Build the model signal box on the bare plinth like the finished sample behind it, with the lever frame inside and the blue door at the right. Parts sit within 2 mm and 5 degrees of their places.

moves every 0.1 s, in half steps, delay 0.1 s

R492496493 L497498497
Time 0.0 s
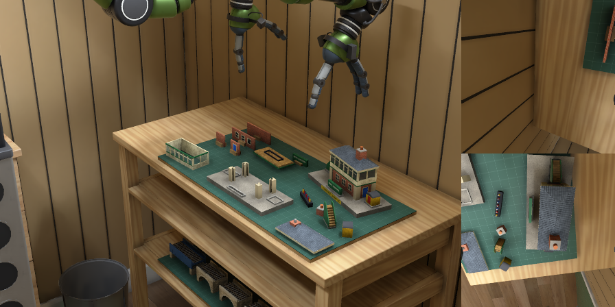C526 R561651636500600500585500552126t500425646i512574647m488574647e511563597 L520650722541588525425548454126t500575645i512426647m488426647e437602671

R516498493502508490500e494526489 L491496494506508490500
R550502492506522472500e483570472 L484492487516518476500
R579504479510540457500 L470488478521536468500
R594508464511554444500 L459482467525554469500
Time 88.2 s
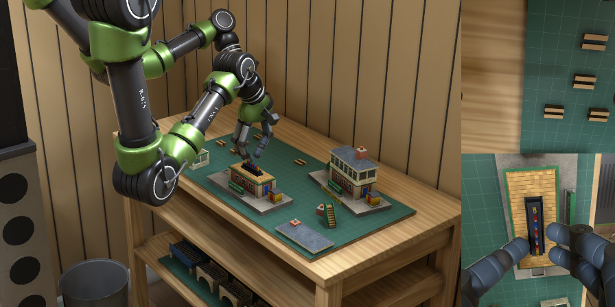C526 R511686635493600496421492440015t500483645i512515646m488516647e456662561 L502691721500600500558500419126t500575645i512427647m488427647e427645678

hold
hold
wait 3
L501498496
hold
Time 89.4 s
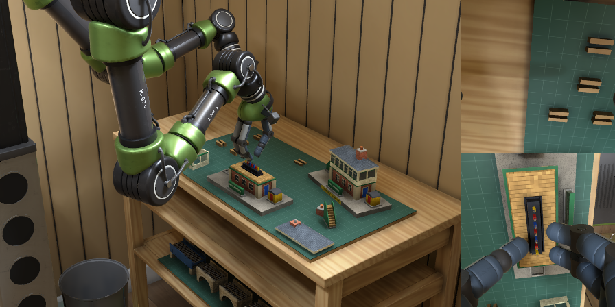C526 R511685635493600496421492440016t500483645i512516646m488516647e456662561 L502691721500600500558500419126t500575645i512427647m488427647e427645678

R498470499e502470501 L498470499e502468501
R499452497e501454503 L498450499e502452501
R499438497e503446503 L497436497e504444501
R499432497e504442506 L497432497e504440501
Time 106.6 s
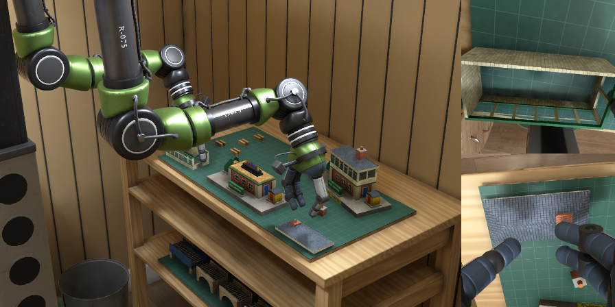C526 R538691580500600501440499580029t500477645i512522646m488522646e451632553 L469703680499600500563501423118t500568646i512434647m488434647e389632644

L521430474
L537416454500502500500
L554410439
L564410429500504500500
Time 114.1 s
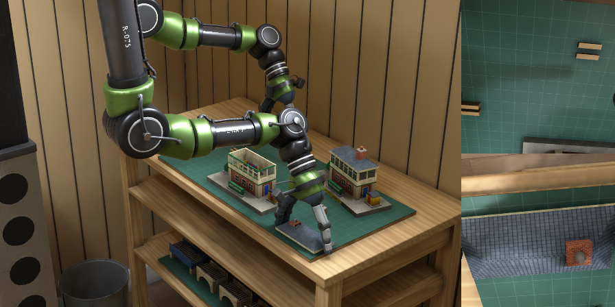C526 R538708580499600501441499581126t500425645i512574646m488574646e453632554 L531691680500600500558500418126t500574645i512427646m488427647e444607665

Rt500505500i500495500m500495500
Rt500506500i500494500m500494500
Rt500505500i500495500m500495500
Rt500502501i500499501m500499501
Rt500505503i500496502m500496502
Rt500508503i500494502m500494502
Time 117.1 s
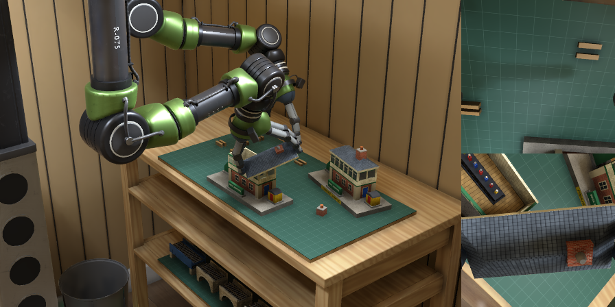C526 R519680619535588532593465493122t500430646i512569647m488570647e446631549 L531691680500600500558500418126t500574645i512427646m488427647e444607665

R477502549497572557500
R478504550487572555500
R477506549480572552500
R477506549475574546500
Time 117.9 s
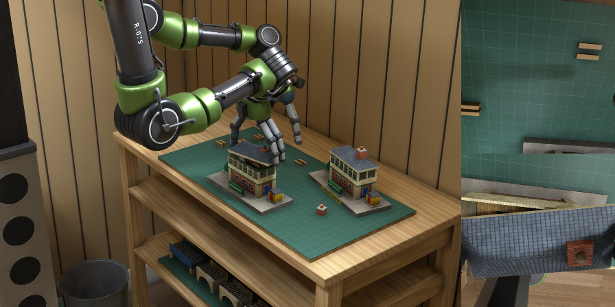C526 R512683633502600501567499426122t500430646i512569647m488570647e459631561 L531691681500600500558500418126t500574645i512427646m488427647e444607665

hold
R494502504499512502500
hold
hold
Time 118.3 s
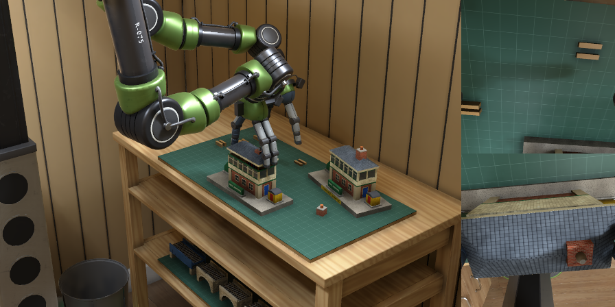C526 R511684635500600499558499419122t500430646i512569647m488570647e459631561 L531691680500600500558500418126t500574645i512427646m488427647e444607665

hold
R497500501
R499502502499500502500
R499506502
R499508502
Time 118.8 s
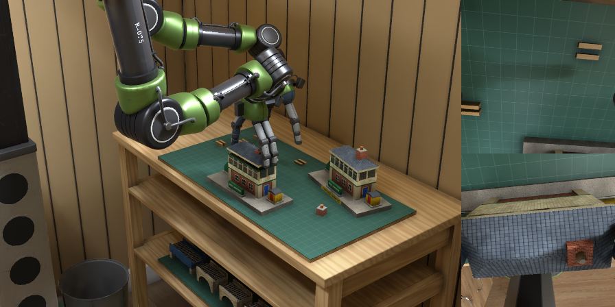C526 R511685635499600499558500418122t500430646i512569647m488570647e459631561 L531691681500600500558500418126t500574645i512427646m488427647e444607665

R497510501
R498510499t500506502i500494502
R498510499
R498508499
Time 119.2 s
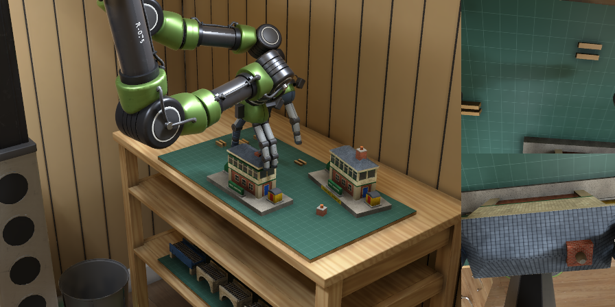C526 R511687636499600499558500418122t500430646i512569647m488569647e459631561 L531691681500600500558500418126t500574645i512427646m488427647e444607665

R498506499
hold
hold
hold
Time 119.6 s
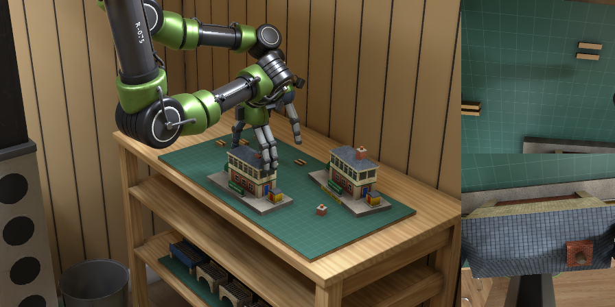C526 R511687636499600499558500418124t500429646i512570647m488570647e459631561 L531691681500600500558500418126t500574645i512427646m488427647e444607665

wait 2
R498498499t500503501i500497501m500497501
Rt500501500i500500501m500500501
R498496499t500498500i500502500m500502500
R498492499t500497500i500503500m500503500
R498480499
R498462499t500498500
R498442499i500501500m500501500
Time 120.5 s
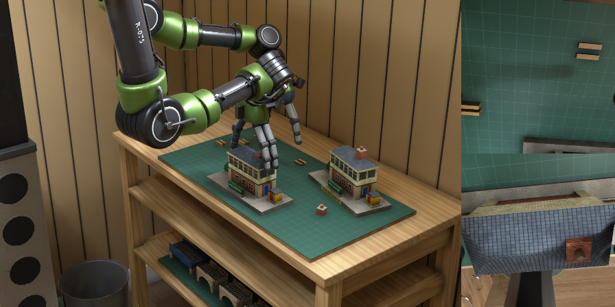C526 R511685636499600499558500419126t500426646i512573647m488573647e459631561 L531691681500600500558500418126t500574645i512427646m488427647e444607665

R496430499t500499500
R496442499
hold
hold
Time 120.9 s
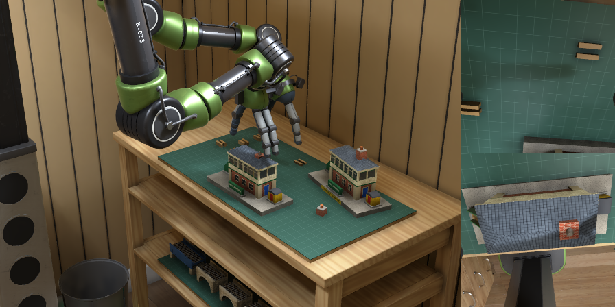C526 R511676636499600499558500418126t500425645i512574647m488574647e460631562 L531691681500600500558500418126t500574645i512427646m488427647e444607665

hold
hold
hold
R518492486498506499500t500508500i500492500m500492500
R539484472498514499500t500512500i500488500m500488500
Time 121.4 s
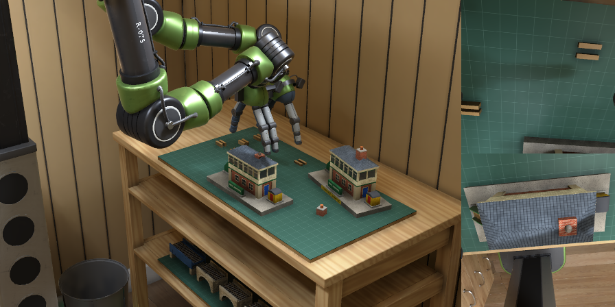C526 R511675635499600499557500418126t500427646i512572647m488572647e460631562 L531691681500600500558500418126t500574645i512427646m488427647e444607665

R558482456498522499500t500511500i500489500m500489500
R570484448499526497500t500511499i500490499m500490499
R576492442499528497500t500511500i500489500m500490500
R580500439499530497500t500511500i500489500m500490500
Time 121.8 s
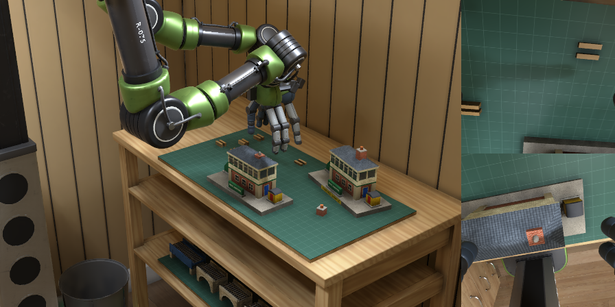C526 R522673628500600498547499412097t500442646i512556647m488557647e462630561 L531691681500600500558500418126t500574645i512427646m488427647e444607665

R580510439498532499500t500512500i500488500m500489500
R577522440499530497500t500511500i500489500m500489500
R573542445499528497500t500511500i500489500m500489500
R565560450497524497500t500512500i500488500m500489500
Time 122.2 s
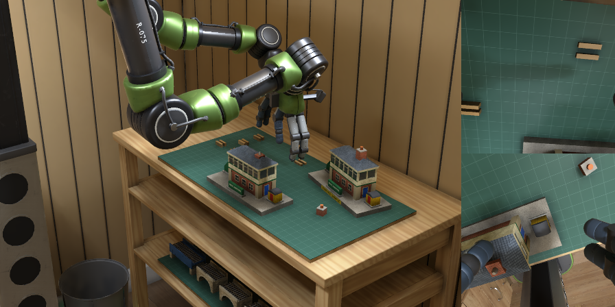C526 R534676618500600498531498405070t500456646i512543647m488544647e465630560 L531691680500600500558500418126t500574645i512427646m488427647e444607665

R558572456497522497500t500512500i500488500m500489500
R553578458499520497500t500512500i500488500m500488500
R549580461499520497500t500511500i500489500m500488500
R546576464499518497500t500506500i500494500m500494500
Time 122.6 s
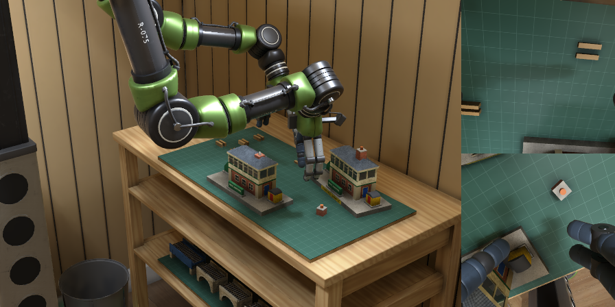C526 R544688612500600497520497402042t500470646i512529647m488530647e468629560 L531691680500600500558500418126t500574645i512427646m488427647e444607665

R540572468499516497500t500504500i500495500m500494500
R532564474498514499500t500504499i500497499m500497499
R520544482t500501500i500498500
hold
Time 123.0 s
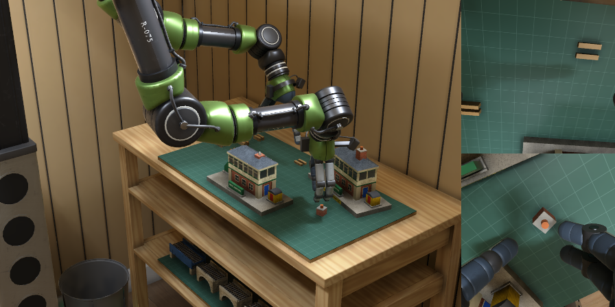C526 R550699607500600496512496401033t500475645i512525646m488525646e472629561 L531691680500600500558500418126t500574645i512427646m488427647e444608665

Rm500499500
hold
R497498501501500498500
hold
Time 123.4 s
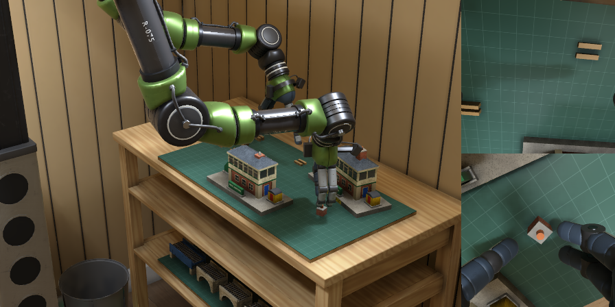C526 R550700607500600496511496401033t500474646i512524647m488524646e472628561 L531691680500600500558500418126t500574645i512427646m488427647e444608665

hold
R497512501
R497524501
R498534499
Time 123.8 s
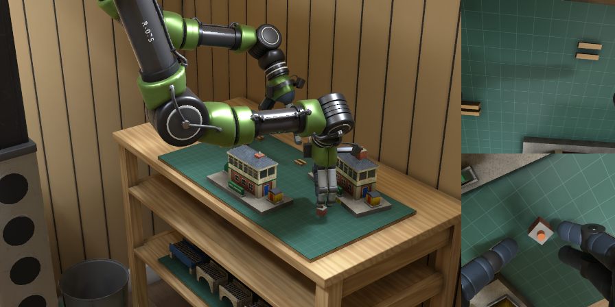C526 R550702607500600496511496401033t500474646i512524647m488524646e472628561 L531691680500600500558500418126t500574645i512427646m488427647e444607665

R498536499
R498528499
R498520499
hold
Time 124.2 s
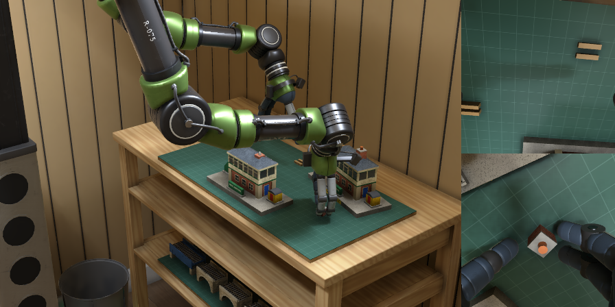C526 R550707607500600496511496401033t500474646i512524647m488524646e474628561 L531691680500600500558500418126t500574645i512427646m488427647e444607665

hold
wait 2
Rt500505500i500495500m500496500
Rt500506500
Ri500494500m500496500
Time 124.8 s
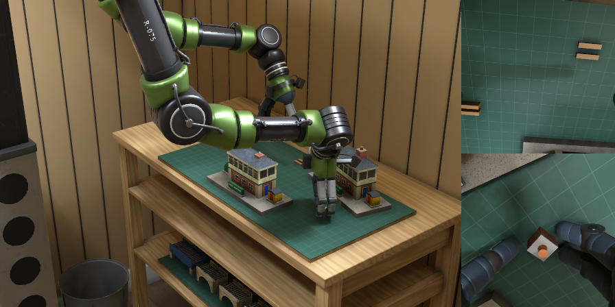C526 R550707607500600496511496401029t500476646i512522647m488523646e474628561 L531691680500600500558500418126t500574645i512427646m488427647e444607665

Rt500506500i500494500m500496500
Rt500506500i500494500m500496501
Rt500506500i500494500m500496501
Rt500506500i500494500m500495500
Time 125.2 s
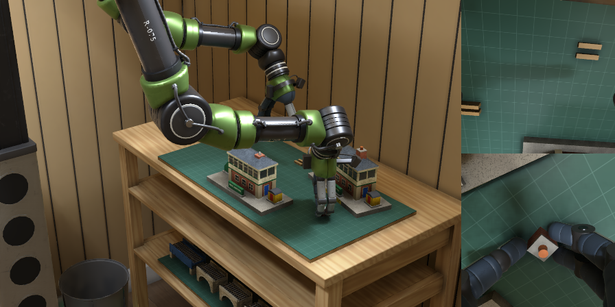C526 R550707607500600496511496401016t500483646i512516647m488518647e474628561 L531691680500600500558500418126t500574645i512427646m488427647e444607665

Rt500501499i500499499m500494499
Rt500503499i500497499m500498499
Rt500506498i500495498m500496499
R497494501t500507497
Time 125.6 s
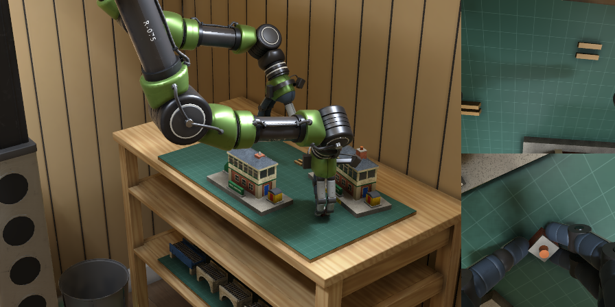C526 R550707607500600496511496401014t500484646i512514647m488516647e474628561 L531691680500600500558500418126t500574645i512427646m488427647e444607665

R497474503t500506498m500497499
R492448505500502500500
R472422517500506500500m500496498
R452404530500510500500
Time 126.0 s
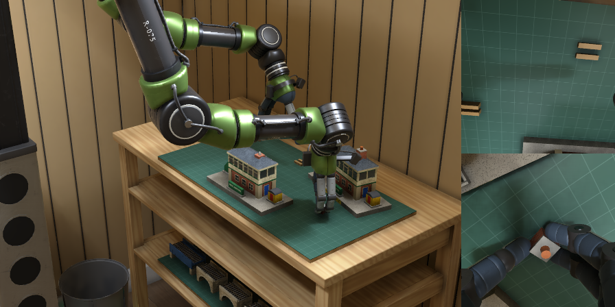C526 R550703607501600496511496401013t500485646i512514647m488516647e471629561 L531691680500600500558500418126t500574645i512427646m488427647e444607665

R433396540500514500500
R423390549500518500500i500495498
R415390553500518500500t500506498i500494498m500495499
R412396556500520500500
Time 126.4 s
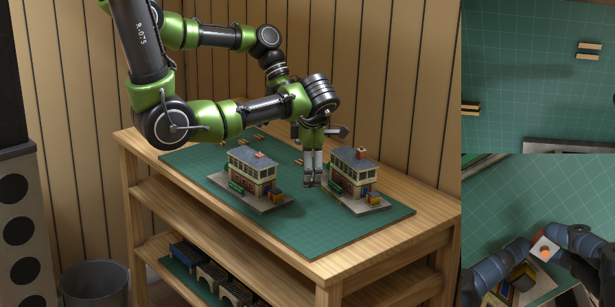C526 R540687614501600496503496400013t500485646i512514647m488516647e462631558 L531691680500600500558500418126t500574645i512427646m488427647e444607665

R401418562500522500500
R392444567501524503500
R397478565501524503500
R409502557502520501500
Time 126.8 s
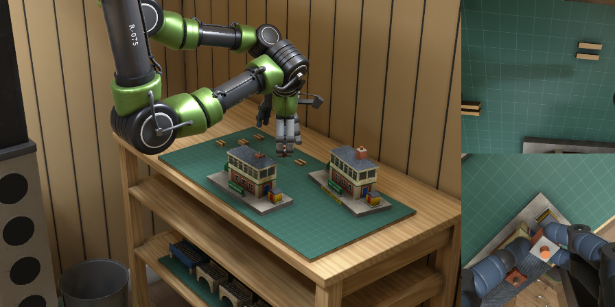C526 R525675624500600496491496400012t500485646i512514647m488516647e455631556 L531691681500600500558500418126t500574645i512427646m488427647e444607665

R438512538
hold
hold
hold
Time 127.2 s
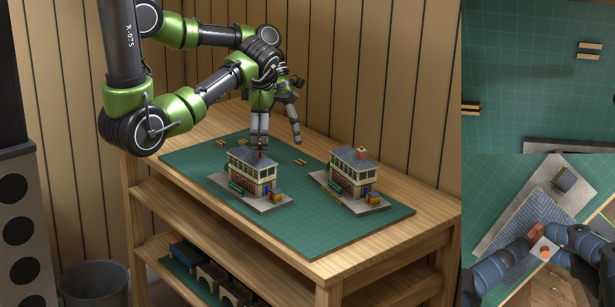C526 R516676630500600496484496401012t500485646i512514647m488516647e452632554 L531691681500600500558500418126t500574645i512427646m488427647e444607665

hold
hold
R498502499497504501500
R497506501493506502500
R499508502
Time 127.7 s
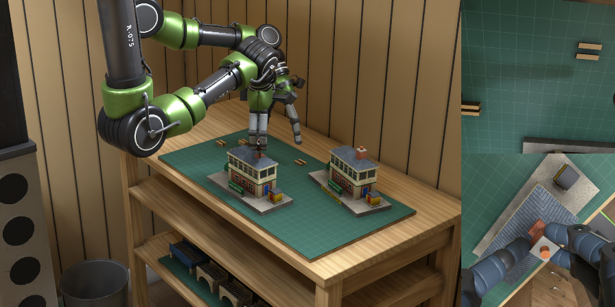C526 R516676630499600496483496401012t500485646i512514647m488516647e452632555 L531691680500600500558500418126t500574645i512427646m488427647e444607665

R499510502
R500510500
R498512499
R498512499
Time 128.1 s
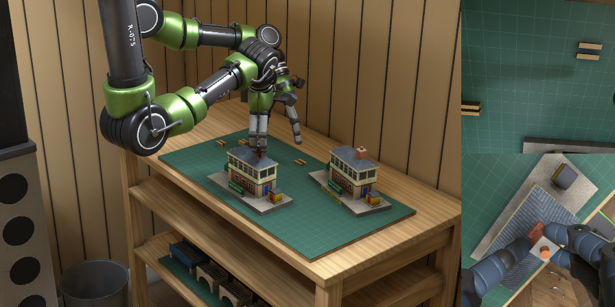C526 R516678631499600494482493402012t500485646i512514647m488516647e453631555 L531691681500600500558500418126t500574645i512427646m488427647e444607665

R496514499
hold
hold
hold
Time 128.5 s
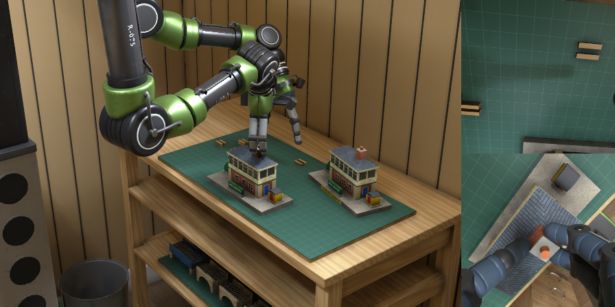C526 R516680630499600494482493402012t500485646i512514647m488516647e453632555 L531691680500600500558500418126t500574645i512427646m488427647e444607665

R498500499
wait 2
R498498499t500503499i500497499m500497499
Rt500499500i500499500m500499500
R498496499t500498500i500502500m500502500
R498490499t500497500i500503500m500503500
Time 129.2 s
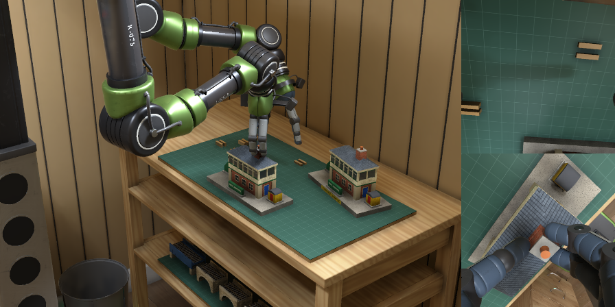C526 R516680630499600494482493402014t500484646i512514647m488516647e453632555 L531691681500600500558500418126t500574645i512427646m488427647e444607665

R501466496500502500500t500497500i500504500m500504500
R508440490500504500500t500493500i500508500m500508500
R531428469503510499500t500489500i500512500m500510500
R558432445503516499500
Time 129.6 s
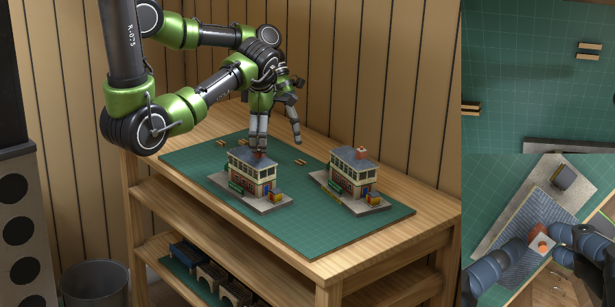C526 R517674630499600494480494402025t500479646i512520647m488522647e453631555 L531691681500600500558500418126t500574645i512427646m488427647e444607665

R581444424505520498500i500506500
R593456412505524498500
R597466407505524498500
R597474407505524498500
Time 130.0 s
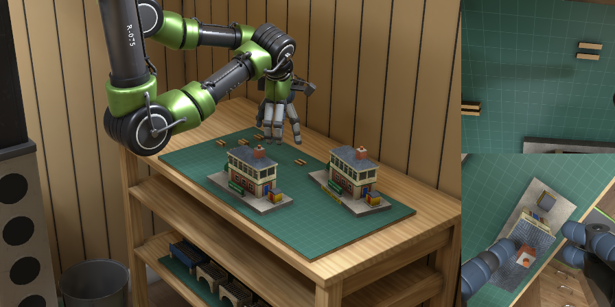C526 R529666619499600497470497405040t500471646i512528647m488528647e456631556 L531691681500600500558500418126t500574645i512427646m488427647e444607665

R589484415505522498500
R576492427503520497500
R549498451501514498500
R525500473
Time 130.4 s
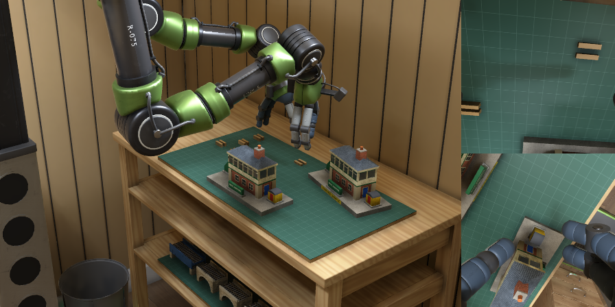C526 R543664605499600500459500409040t500471646i512528647m488528647e460631556 L531691680500600500558500418126t500574645i512427646m488427647e444607665

hold
hold
hold
hold
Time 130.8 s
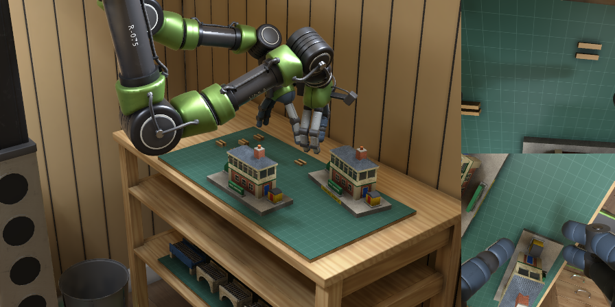C526 R545664603500600500457499410040t500471646i512528647m488528647e460631556 L531691680500600500558500418126t500574645i512427646m488427647e444607665

hold
hold
hold
hold
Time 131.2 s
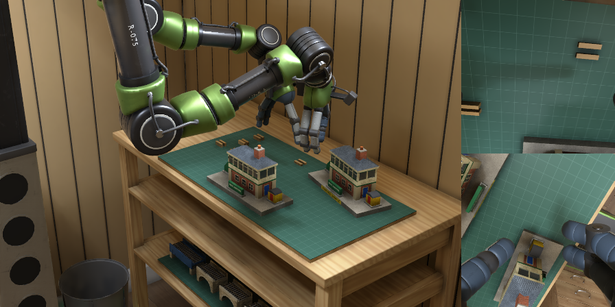C526 R545664603500600500457499410040t500471646i512528647m488528647e460631556 L531691680500600500558500418126t500574645i512427646m488427647e444607665

hold
hold
hold
hold
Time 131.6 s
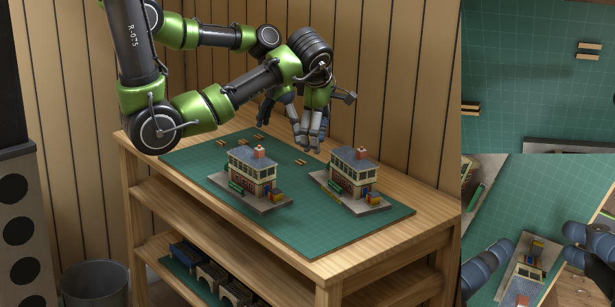C526 R545664603500600500457499410040t500471646i512528647m488528647e460631556 L531691680500600500558500418126t500574645i512427646m488427647e444607665

done
